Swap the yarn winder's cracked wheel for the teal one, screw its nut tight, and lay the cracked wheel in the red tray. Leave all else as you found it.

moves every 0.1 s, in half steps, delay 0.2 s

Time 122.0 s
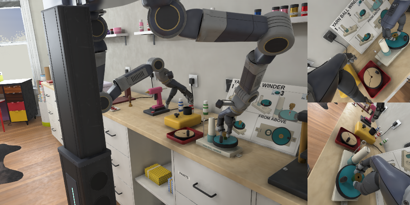C515 R572612509499600500483500599018t514530624i525563625m507564625r491540559l479540554e582504432 L525587546498600500407498463096t515521618i521385619m504385620r487384617l472388596e436567511

R496496501500552498500t505524491i497488496m499488495r499501499l500501498e500476543
R497496504500570498500i498488496r499501499e498496532
R497496504500590498500t504524491l500501499e495532513
R498496502498600498500i498489496r500501499e488582479
R498498502498604500500e474618467
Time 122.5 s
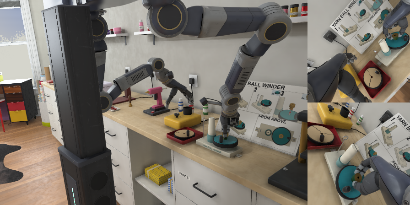C515 R572612509499600501548499588018t515530624i524563625m506563625r490542557l478541551e582502439 L525587546497600500407498463096t515521618i521385619m504385620r487384617l472388596e436567511

R498498502498606500500
R498496502498606500500t504527490i497487496r500501500
R500496502498606500500t504529489i497486495m500488495e457576555
R500496502498606500500t504529488i497485495m500487494
R498498500498606498500e453552566
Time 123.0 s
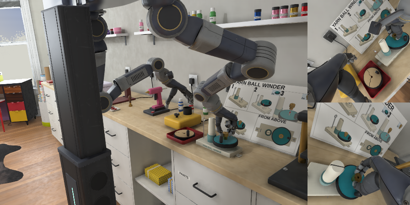C515 R572612509499600501600501506018t516530624i523563625m506563625r490543556l478542551e573529441 L525587546498600500407498463096t515521618i521385619m504385620r487384617l472388596e436567511

R498498500498606498500t504528489i498486495m500488495
R498496500500592500500e463524558
R498496498500572500500
R498498498500542500500t504526490
R498498498500516500500
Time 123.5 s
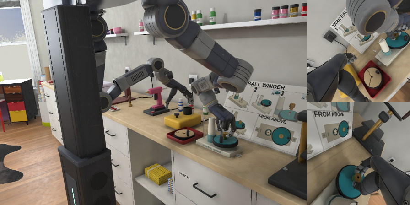C515 R572612509500600500571500430018t515530624i524563625m506563625r490543556l478542551e563538454 L525587546498600500407498463096t515521618i521385619m504385620r487384617l472388596e436567511

Rt504525491i497487496m500489495
hold
Rt504527489i497486495m500488494
R498496498500506500500t506537482i497481492m499483491
R498496498500518500500t506538481i497480492m499482491
R498496498500528500500t507539481
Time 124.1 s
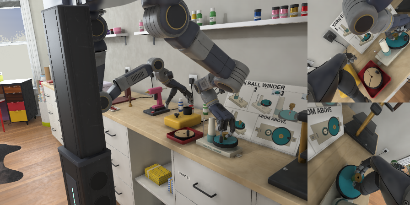C515 R572612509500600500561500421018t515530624i524563625m506563625r490543556l478542551e561539457 L525587546498600500407498463096t515521618i521385619m504385620r487384617l472388596e436567511

R498496498500536500500
R498496498500540500500
R496496497500540500500e494494521
R496496497500528500500
hold
